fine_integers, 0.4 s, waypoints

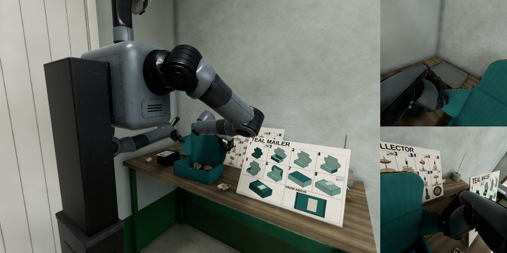R 609 -80 187, 28 18 -94, 54 -84 0, 0, tips 16 38 122, 24 50 123, 6 56 124, -13 40 63. L 603 231 188, 59 -38 -71, -54 -84 1, 0, tips 16 -39 122, 24 -51 125, 6 -57 124, -13 -40 65. Base. Camera -345 -585 501, 77 61 -18, 62 -79 -1
60885,-8032,18654,-28820,-8522,-5001,0,1585,3819,12200,2378,4998,12281,560,5552,12435,-1318,4029,6346,60315,23067,18785,26104,-7630,10670,0,1564,-3924,12248,2382,-5098,12468,560,-5721,12392,-1315,-4027,6471,0,0,0

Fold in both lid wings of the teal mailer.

59149,-5030,18472,-29123,-7758,-4977,0,1583,3624,12218,2395,5000,12260,560,5856,12459,-1318,4029,6446,58678,19984,18731,26476,-6931,10818,562,1574,-3563,12336,2396,-5477,12547,560,-6244,12535,-1315,-4027,6571,5,-1,-2
